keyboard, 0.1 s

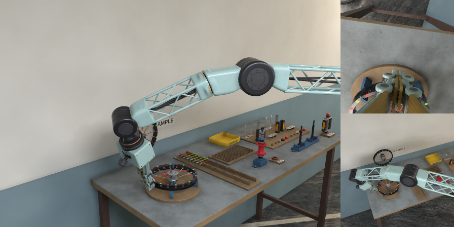R -88 664 1255, 22 91 36, -69 -12 72, 0. Base. Camera 733, 0 28 96, 100 0 0

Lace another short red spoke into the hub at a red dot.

-
